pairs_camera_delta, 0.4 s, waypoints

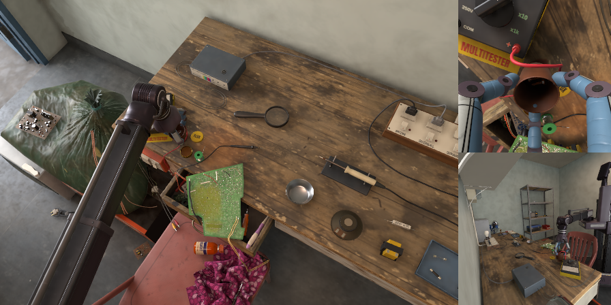R -174 -68 1193, 15 32 93, 99 0 -16, 50, tips 0 -31 146, 29 17 146, -30 18 146. Camera 1059, -10 -46 -88

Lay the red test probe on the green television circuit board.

position x=+4 y=-7 z=+4 rotation rx=-1.5 ry=-3.8 rz=-11.7 grip=-15 thumb thumb_x=+0 thumb_y=+9 thumb_z=-3 index index_x=-10 index_y=-6 index_z=-3 middle middle_x=+10 middle_y=-7 middle_z=-3
